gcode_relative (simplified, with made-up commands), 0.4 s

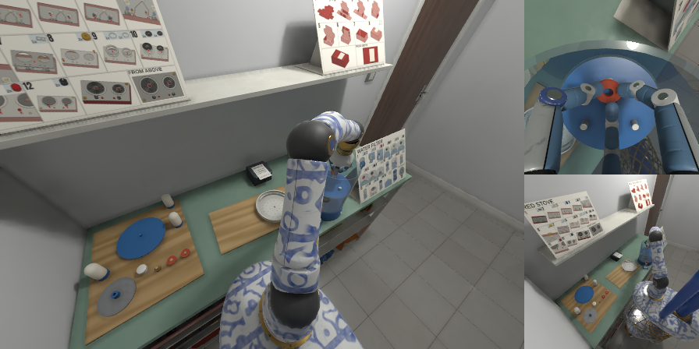R 356 -487 1078, 14 -26 -96, -99 -1 -14, 21, tips 0 -20 145, 14 8 145, -16 10 145. Base. Camera 11 110 1622, 63 -36 -69, -50 -87 0

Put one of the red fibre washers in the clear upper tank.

G91 G1 X1.2 Y-5.0 Z-13.6 A0.0 B0.0 C0.0 S17.7
